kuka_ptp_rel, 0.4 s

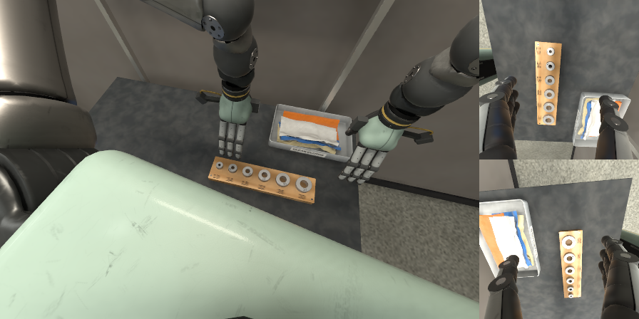R joints 122 37 -114 123 -73 19 -16, 442 -165 232, -1 0 -100, -99 -16 1, 126, tips 0 -76 145, 23 74 147, 0 74 147, -23 74 146. L joints 123 37 -111 134 -72 17 14, 387 150 233, 1 1 -100, 99 15 1, 126, tips 0 76 145, 23 -74 147, 0 -74 147, -23 -74 146. Torso joints 802. Base. Camera 113 24 658, 41 17 -90, 39 -92 0

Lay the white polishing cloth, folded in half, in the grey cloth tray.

R: PTP_REL {A1 -0.07, A2 0.04, A3 -0.06, A4 -0.02, A5 0.03, A6 -0.10, A7 -0.07}
L: PTP_REL {A1 -0.02, A2 -0.24, A3 0.11, A4 -0.23, A5 0.00, A6 0.11, A7 0.04}
